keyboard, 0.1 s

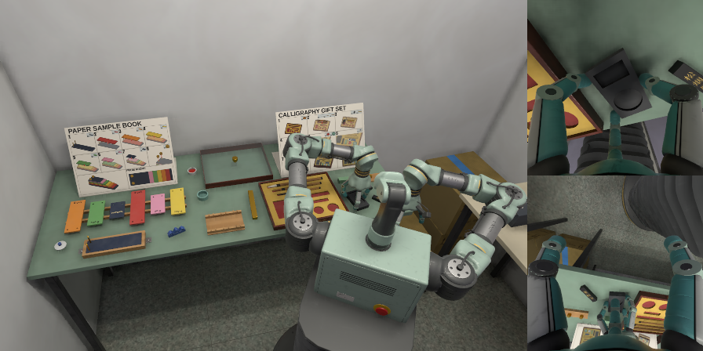R 526 1050 915, 0 100 0, -100 0 5, 142, tips 0 -82 147, 71 41 147, -71 41 147. L 409 1139 1107, 0 100 0, 92 0 38, 75, tips 0 46 147, 39 -23 147, -39 -23 147. Base. Camera 1159, 1 67 74, 100 -1 0

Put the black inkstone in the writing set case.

L> x14 thumb 0 -5 -1 index -5 4 -2 middle 6 3 -2
